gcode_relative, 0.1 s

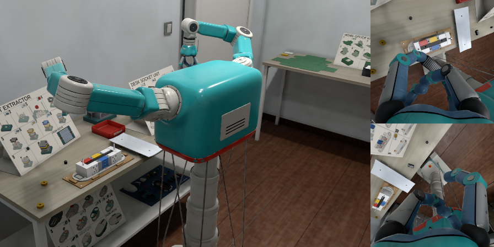R 354 -273 359, 0 0 -100, -100 0 0, 0, tips 0 18 101, 33 0 120, 0 20 89, -33 0 120. L 381 383 325, 25 -41 -88, 55 -69 47, 0, tips 0 -18 98, 22 0 124, 0 -19 87, -23 0 124. Base. Camera -849 1152 912, 59 -70 -41, -75 -66 4

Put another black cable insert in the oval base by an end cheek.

T1 M100 (thumb) 0.0 0.0 -1.0
T2 G91 G1 X-0.3 Y0.5 Z-14.0 A-0.1 B-0.7 C-1.5 S0.0
